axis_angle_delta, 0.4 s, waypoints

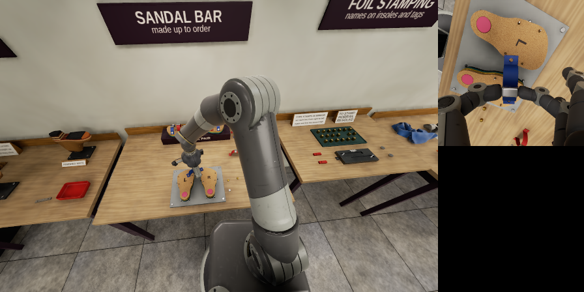R 468 291 962, 0 0 -100, 89 46 0, 23, tips 0 -26 157, 30 95 176, 0 20 160, -30 95 176. Base. Camera 17 156 1701, 65 -1 -76, -1 -100 0

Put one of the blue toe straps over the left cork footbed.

position: 1.7 6.2 -2.2; rotation: 0.01 -0.03 -1.00 21.6; gripper: 0.8; thumb: 0.0 0.3 -0.1; index: 0.0 0.0 0.0; middle: 0.0 -0.5 -0.2; ring: 0.0 0.0 0.0
base: 0.0 0.0 0.0
